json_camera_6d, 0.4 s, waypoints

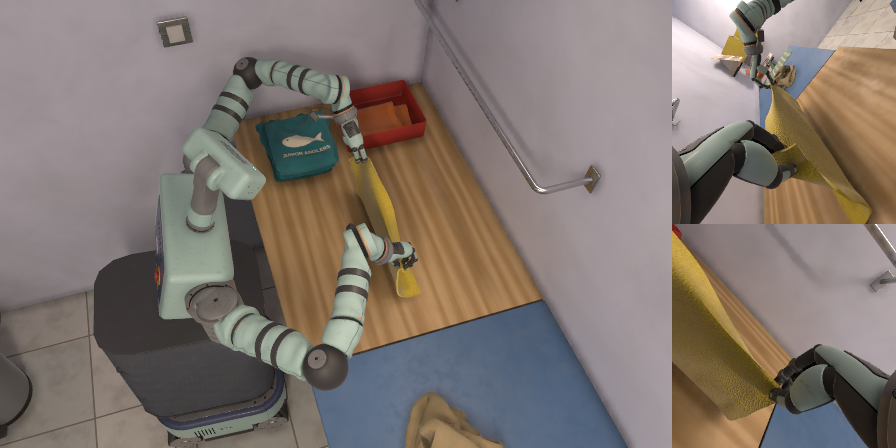R 161 100 1481, 10 54 83, 95 -30 8, 2, tips 14 34 103, 18 48 105, 3 48 105. L 59 -185 1660, 18 56 81, -44 -69 57, 0, tips 14 -36 103, 18 -48 105, 4 -49 105. Base. Camera 2265, 0 -57 -82
{"right": {"position": [0.161, 0.100, 1.481], "rotation": [-0.291, -0.783, 0.549, 0.951, -0.300, 0.076], "gripper": 0.002, "thumb": [0.014, 0.034, 0.103], "index": [0.018, 0.048, 0.105], "middle": [0.003, 0.048, 0.105]}, "left": {"position": [0.059, -0.185, 1.660], "rotation": [-0.880, 0.461, -0.116, -0.438, -0.691, 0.575], "gripper": 0.000, "thumb": [0.014, -0.036, 0.103], "index": [0.018, -0.048, 0.105], "middle": [0.004, -0.049, 0.105]}, "base": [0.000, 0.000, 0.000]}

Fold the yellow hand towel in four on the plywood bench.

{"right": {"position": [0.137, 0.118, 1.493], "rotation": [-0.291, -0.784, 0.548, 0.956, -0.266, 0.127], "gripper": 0.000, "thumb": [0.014, 0.046, 0.098], "index": [0.017, 0.038, 0.101], "middle": [0.004, 0.045, 0.103]}, "left": {"position": [0.035, -0.167, 1.673], "rotation": [-0.885, 0.439, -0.156, -0.445, -0.700, 0.559], "gripper": 0.000, "thumb": [0.014, -0.046, 0.098], "index": [0.017, -0.039, 0.101], "middle": [0.004, -0.045, 0.103]}, "base": [0.000, 0.000, 0.000]}
